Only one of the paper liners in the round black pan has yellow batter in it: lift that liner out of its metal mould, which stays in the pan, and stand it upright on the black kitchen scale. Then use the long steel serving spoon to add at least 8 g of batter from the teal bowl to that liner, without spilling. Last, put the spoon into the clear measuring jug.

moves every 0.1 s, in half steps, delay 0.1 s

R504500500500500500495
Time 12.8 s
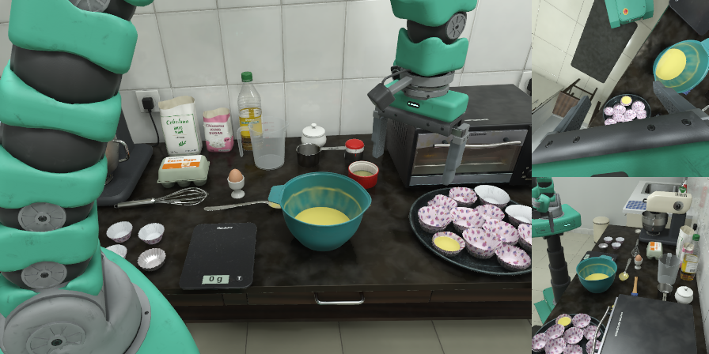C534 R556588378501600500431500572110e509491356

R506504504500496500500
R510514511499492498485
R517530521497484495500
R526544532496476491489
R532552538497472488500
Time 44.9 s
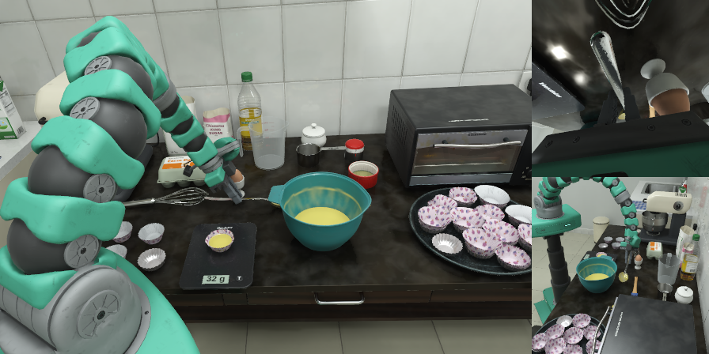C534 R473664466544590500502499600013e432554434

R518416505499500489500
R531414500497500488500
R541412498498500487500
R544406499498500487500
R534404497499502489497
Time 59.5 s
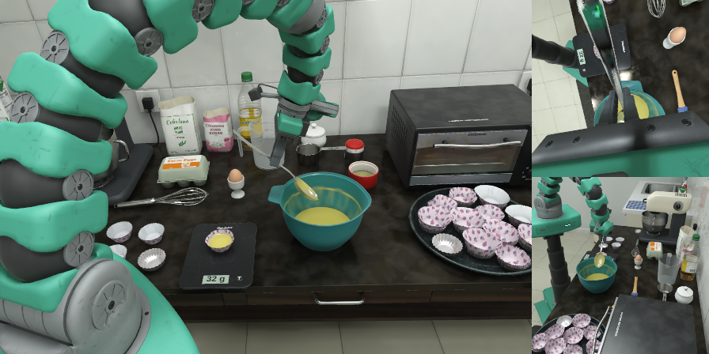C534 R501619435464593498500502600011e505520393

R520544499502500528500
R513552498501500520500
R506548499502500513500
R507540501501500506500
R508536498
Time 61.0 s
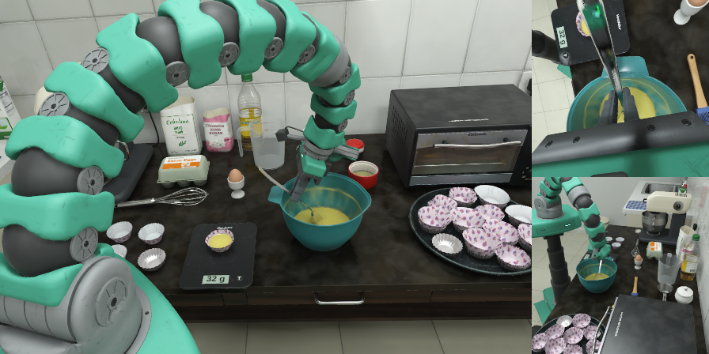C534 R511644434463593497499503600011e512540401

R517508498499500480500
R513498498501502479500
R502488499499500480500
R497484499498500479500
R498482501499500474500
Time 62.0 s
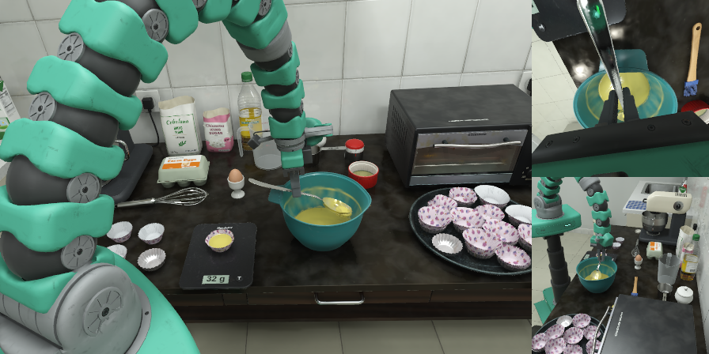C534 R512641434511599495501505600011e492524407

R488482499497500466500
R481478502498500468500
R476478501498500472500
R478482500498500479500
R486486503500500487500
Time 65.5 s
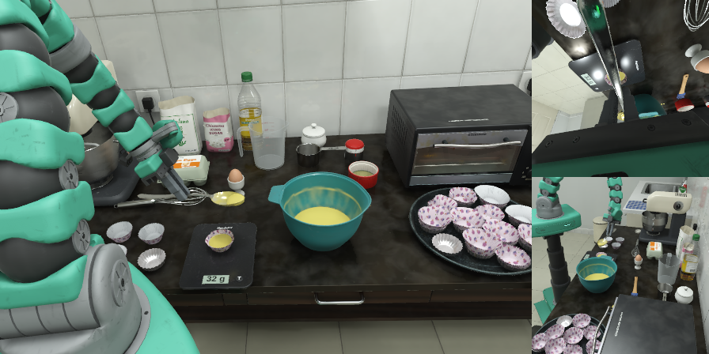C534 R443637430545589489514505599011e403524413

R458514491503504525500
R482506495504502531500
R496502500506500535500
R504496498507500537500
R507488497507500537500
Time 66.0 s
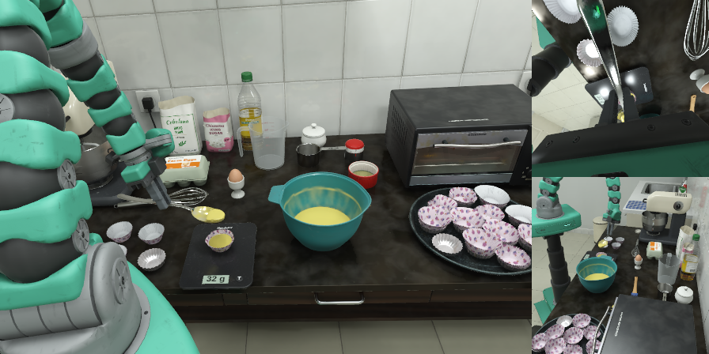C534 R433640428524597492516505599011e414520413

R512478497506500535500
R514472497506500535500
R519472498506500535500
R522472496506502535500
R524472495506502535500
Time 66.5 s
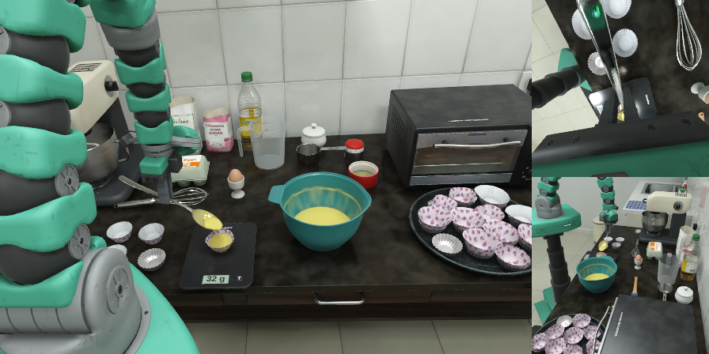C534 R436635427490599498514503599011e451513407

R527472496506500535500
R530474497507500537500
R531474496506500535500
R536474496506500535500e609556431
R537476493506500535500e595560434
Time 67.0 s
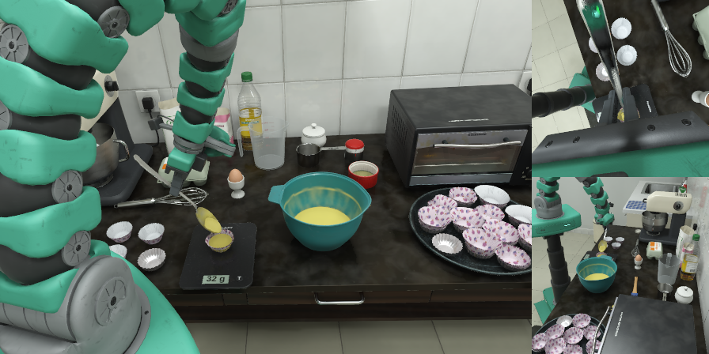C534 R444627426455589504513502599011e493523386

R538480491506500535500
R537482493506500530500
R527488496504498522500
R519494498503498516500
R511498499500500509500
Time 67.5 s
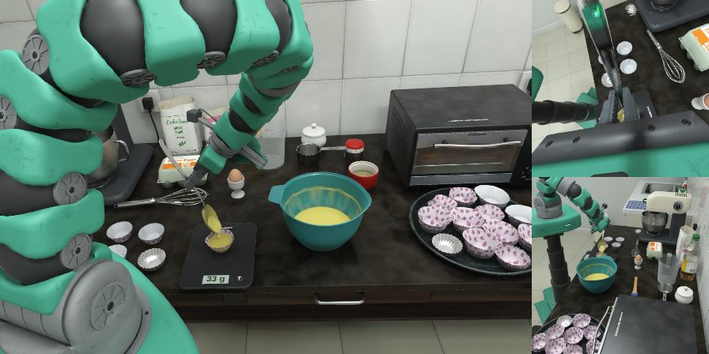C534 R452623424433574509513500599011e507535373

Re498486523
hold
hold
hold
R502496499
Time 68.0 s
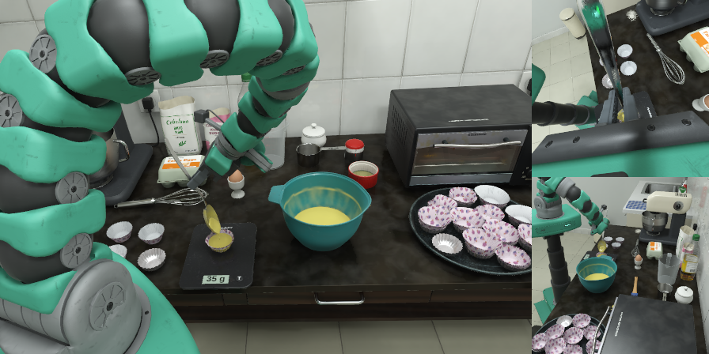C534 R453623424430571509513501599011e508535374

hold
hold
R502496499
hold
hold
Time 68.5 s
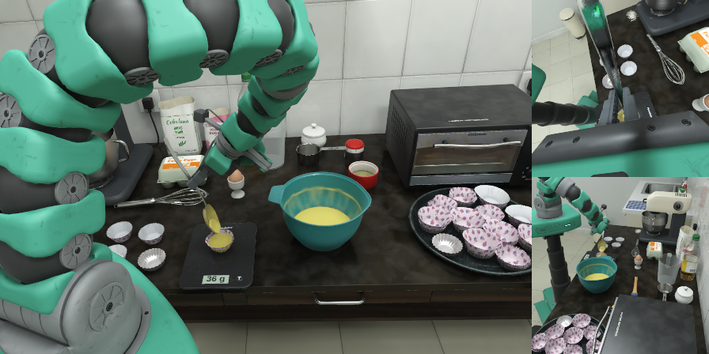C534 R453622424430571509513501599011e508534374

hold
hold
hold
hold
hold
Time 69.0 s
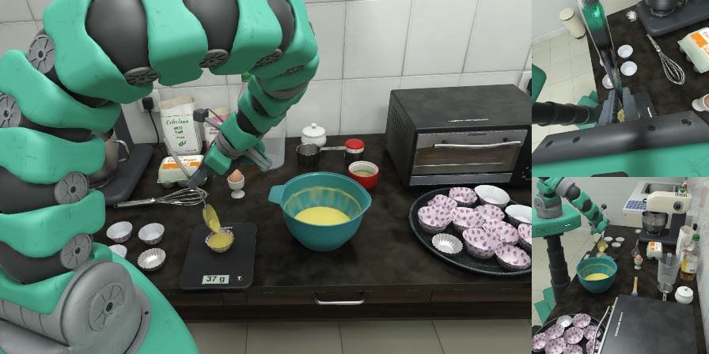C534 R453622424430571508513501599011e508534374

hold
hold
hold
hold
hold
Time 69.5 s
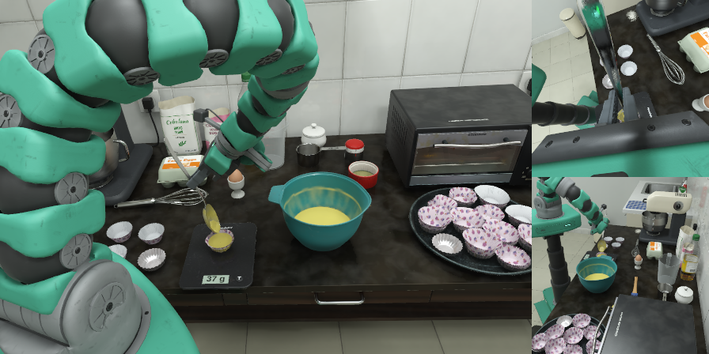C534 R453622424430571508513501599011e508534374

hold
hold
hold
hold
hold
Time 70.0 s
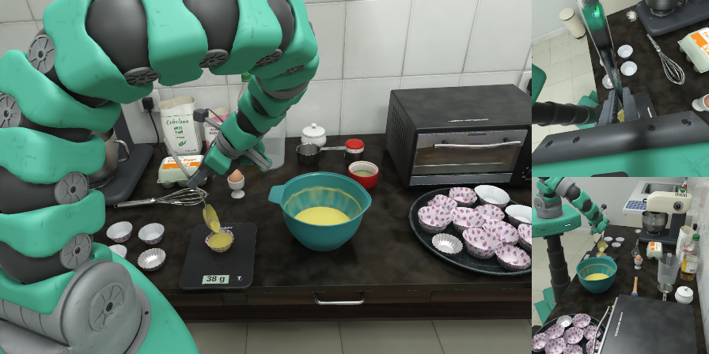C534 R453622424430571508513501599011e508534374

hold
hold
hold
hold
hold
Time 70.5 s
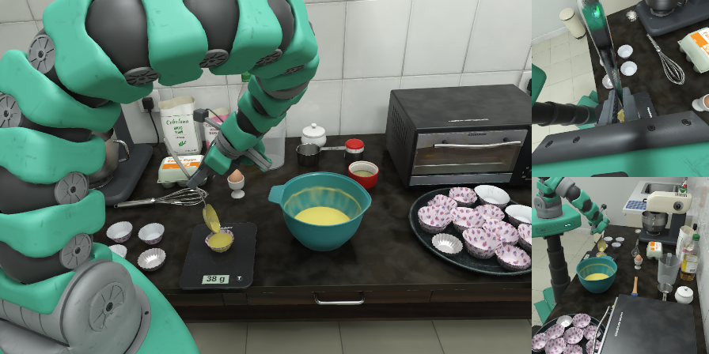C534 R453622424430571508513501599011e508534374

hold
hold
hold
hold
hold
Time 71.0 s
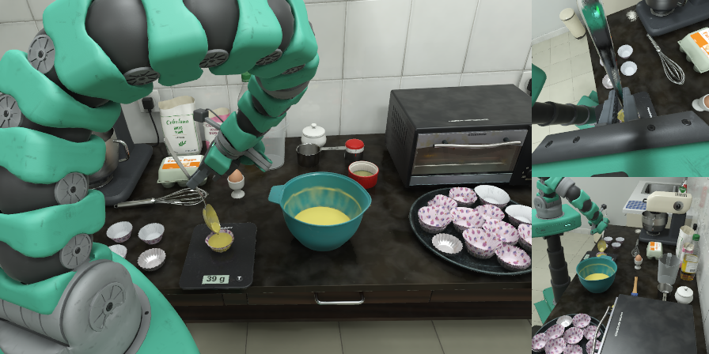C534 R453622424430571508513501599011e508534374

hold
hold
hold
hold
hold
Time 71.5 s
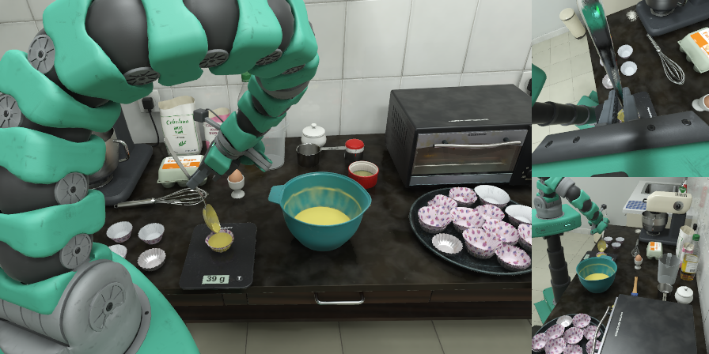C534 R453622424430571508513501599011e508534374

hold
hold
hold
R495502503499500494500
R487504504497500486500
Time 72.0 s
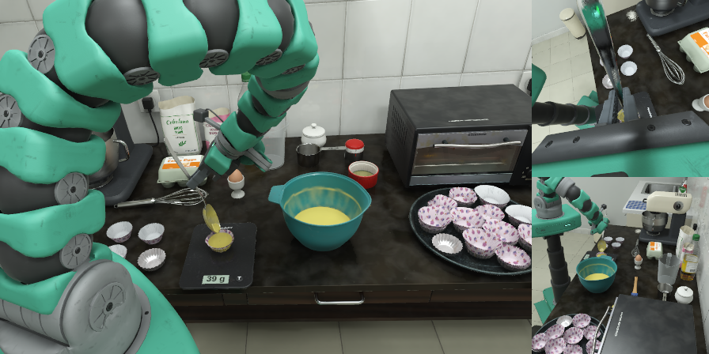C534 R453622424431572509513501599011e507533375

R476508505496500478500
R474512506495500471500
R469516504495500467500
R470518503495500467500
R476520505493500468500
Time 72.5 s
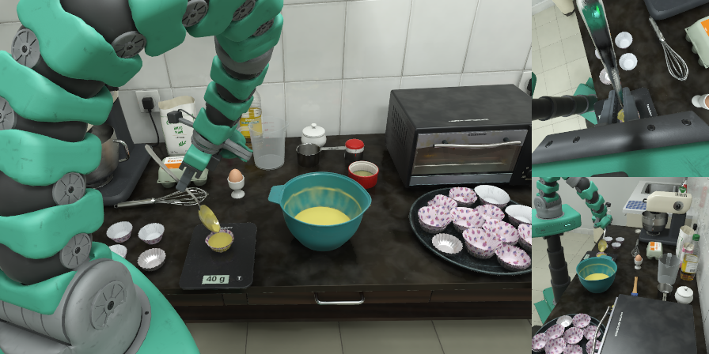C534 R444626426452587505513502599011e489520389

R474522506493500468500
R474524506495500467500
R480524505495500467500
R482520504495500467500
R485518505495500467500
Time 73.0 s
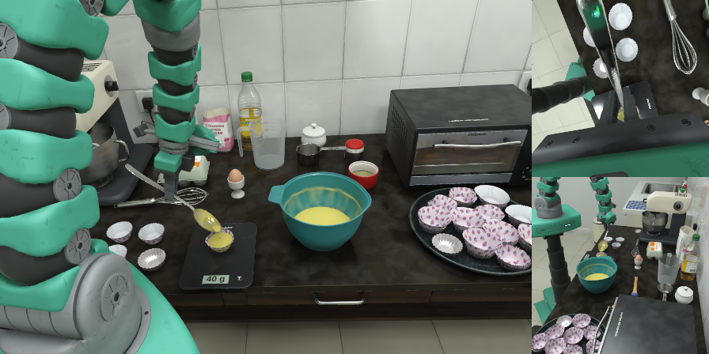C534 R437633427481598499514504599011e456513405

R486516503493500468500
R489516501493500468500
R492518502495500467500
R495518503495500467500
R496518502493500468500
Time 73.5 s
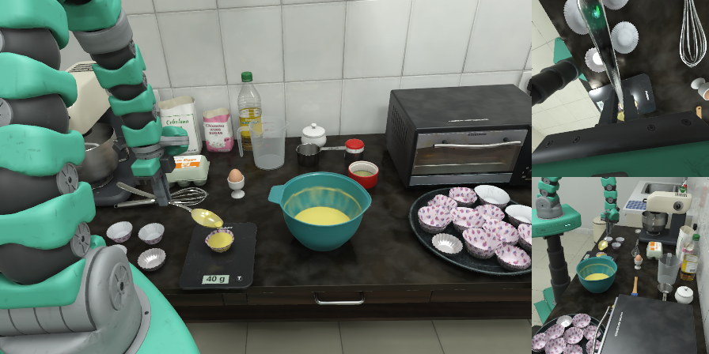C534 R433638428512599493515505599011e420517412

R498518501493500468500
R500516500496500473500
R502510499498500483500
R504502500498500492500
hold
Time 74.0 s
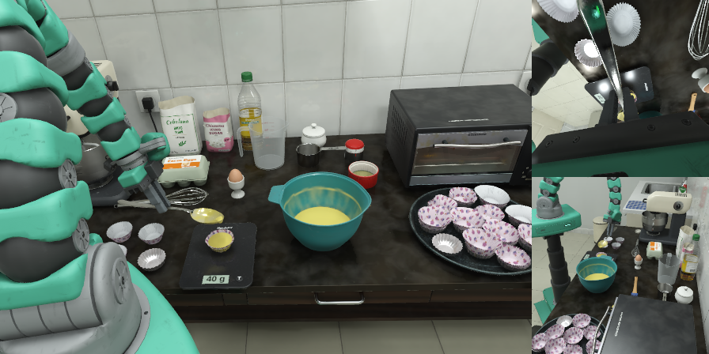C534 R432643428534593490516505599011e401526412

hold
hold
hold
hold
R513490500500498500500
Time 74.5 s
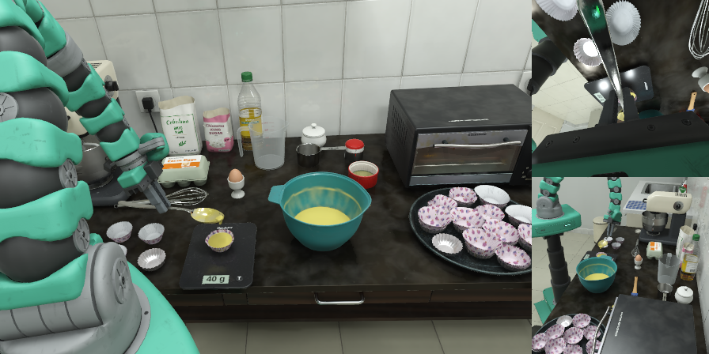C534 R432643428535593489517505598011e400526413

R527480500500496500500
R546468502501492502500
R562456503501490502500
R576446501500490500500
R586442503499488503500e580450486
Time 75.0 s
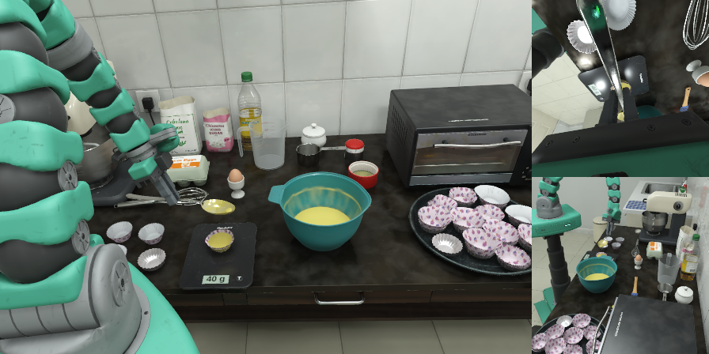C534 R441636429534594492511505599011e408520411

R591448505499490507500
R597456508500492513500
R596462511502494517500
R597468513502498521500
R597474517501500524500
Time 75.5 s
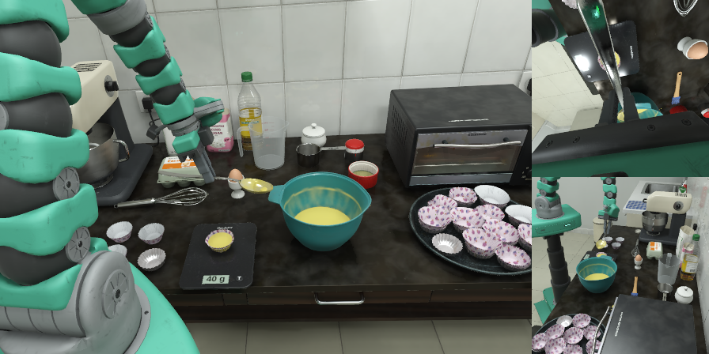C534 R468622431523597495502505600011e448505405

R597478517501500526500
R587484513503500530500
R576488510502500532500
R561496506501500535500
R548500503502500532500
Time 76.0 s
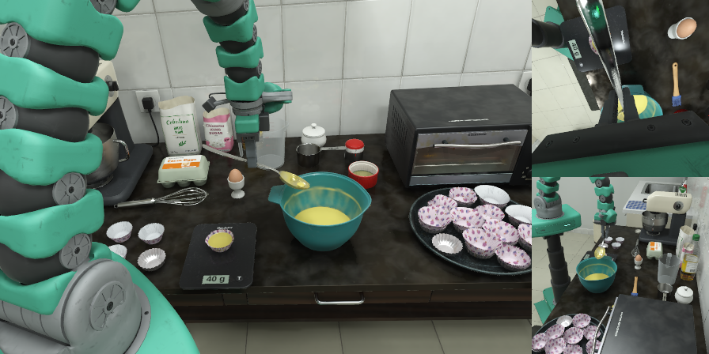C534 R489618435497600496501504600011e482507398

R539502503502500532500
R533508499501500535500
R530514499501500535500
R533516499501500533500
R528528498501500530500
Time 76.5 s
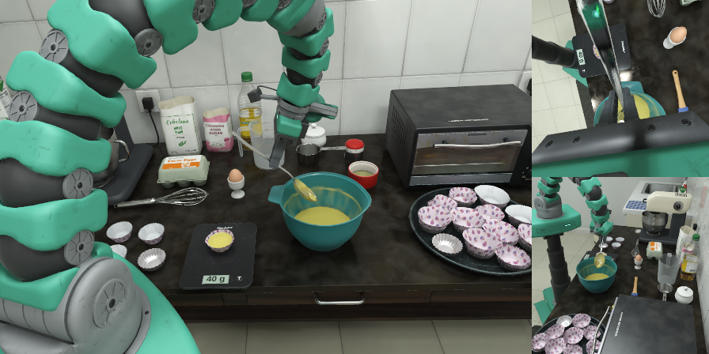C534 R500620435464593498500502600011e505520393

R522540500502500528500
R513546500502500521500
R507548501500500513500e503562530
R504544500
R506536499
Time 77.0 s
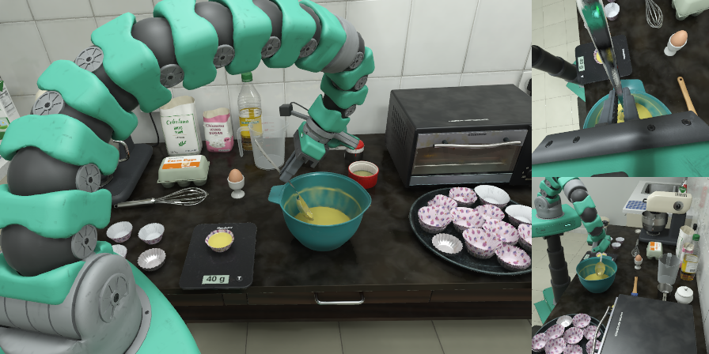C534 R505630435443582498499501600011e512539399

R511532499
R511532499500500496500
R513524500499500489500
R515514499501500484500
R517510498499500480500
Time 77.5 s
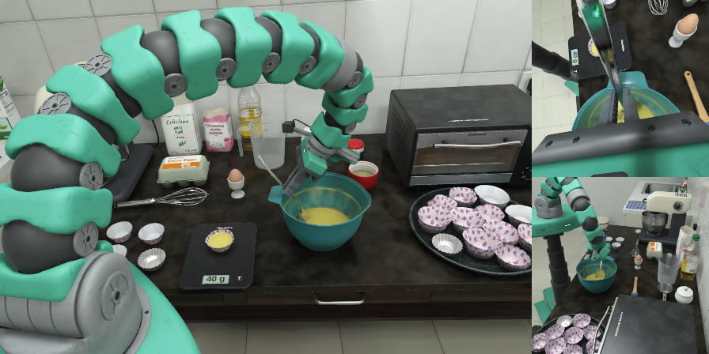C534 R507640435446584498499502600011e513545402

R517512498499500480500
R518514500499500480500
R521514498500500482500
R519514498500500482500
R519514498499500480500
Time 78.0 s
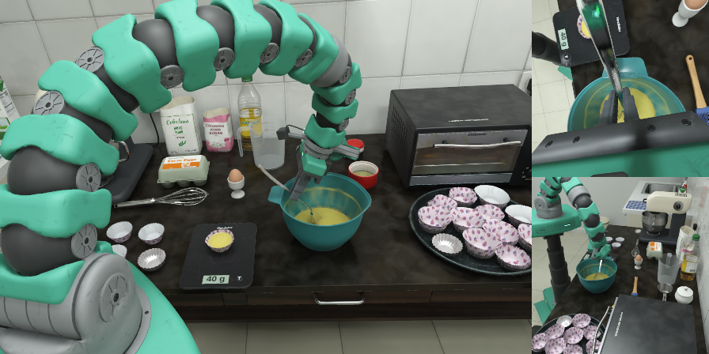C534 R511644434463593498499502600011e511541400

R520510499498500479500
R513504498499500480500
R506496499499500480500
R502488499498500481500
R497484499498500479500
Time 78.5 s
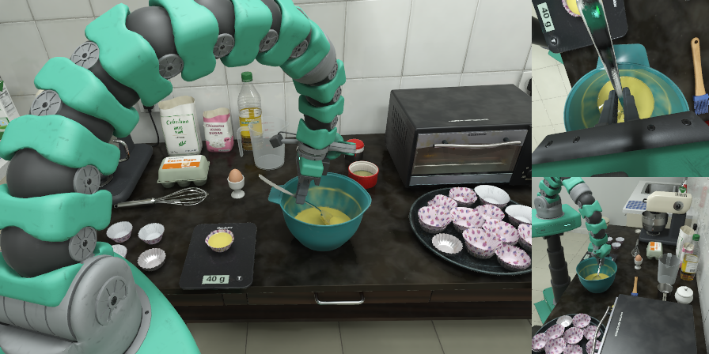C534 R514646434480598497500503600011e509537400

R498478501499500476500
R496478500499500471500
R496480500499500467500
R495482498497500466500
R495482498497500466500e412476543
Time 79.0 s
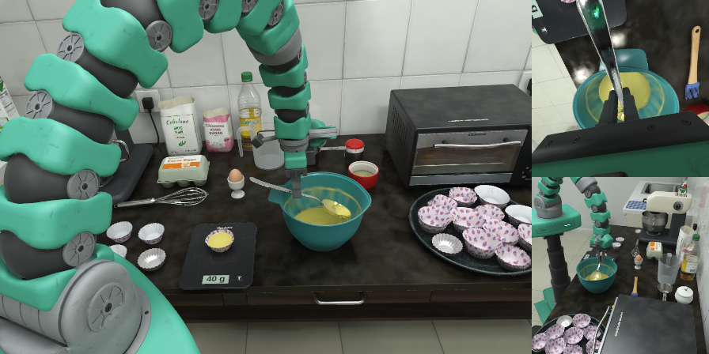C534 R513641435506600496501504600011e497526404

R494482501499500465500e401484544
R488482499498500468500e386492549
R481480502499500470500e381498542
R476480501499500474500e384504532
R479482499498500481500e409504522
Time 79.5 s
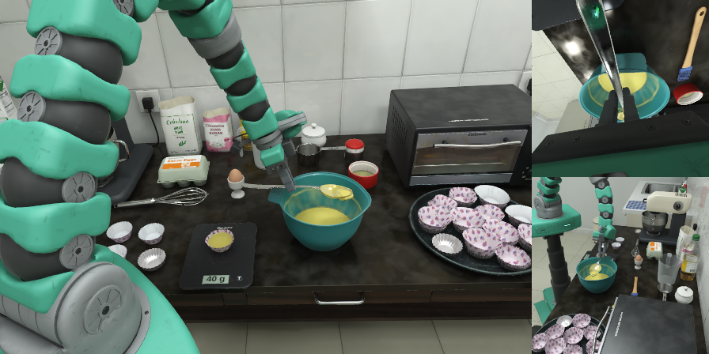C534 R509636435537593495502505600011e469522415

R487484502498500487500e438504515
R495492503499500494500e468502507
R499496503501500497500
hold
hold
